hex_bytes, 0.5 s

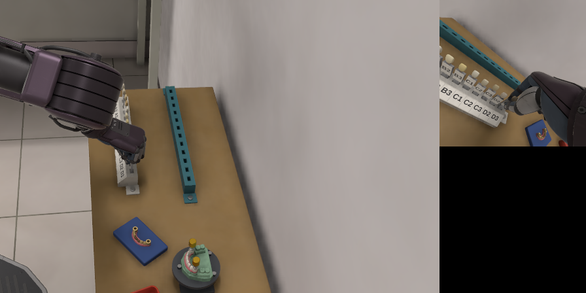R -78 843 798, 10 99 2, 99 -11 7, 0, tips 13 32 105, 14 45 106, 5 38 53, -8 36 47, -18 35 43. Base. Camera 908, 8 70 71, 99 -12 0

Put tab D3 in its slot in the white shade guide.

8017F4860800800800FFF800800800800800800800800800800800800800800800800800800
